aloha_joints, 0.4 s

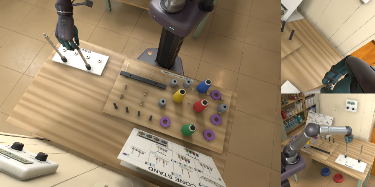R joints 59 43 50 84 -2 43 -55, 598 -158 237, 0 0 -100, 85 53 -1, 6, tips 16 36 124, 21 57 126, 4 57 126, -13 51 122, -27 53 109. Torso joints 754. Base. Camera 764 361 871, -27 -20 -94, -65 76 2
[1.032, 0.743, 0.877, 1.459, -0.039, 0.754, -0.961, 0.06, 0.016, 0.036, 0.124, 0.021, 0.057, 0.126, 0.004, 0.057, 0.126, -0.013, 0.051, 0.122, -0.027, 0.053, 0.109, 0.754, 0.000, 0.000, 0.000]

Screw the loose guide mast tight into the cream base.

[0.652, 0.474, 0.389, 1.661, -0.098, 0.411, -0.153, 0.00, 0.016, 0.047, 0.121, 0.020, 0.050, 0.124, 0.005, 0.053, 0.124, -0.013, 0.052, 0.122, -0.027, 0.053, 0.109, 0.754, 0.000, 0.000, 0.000]
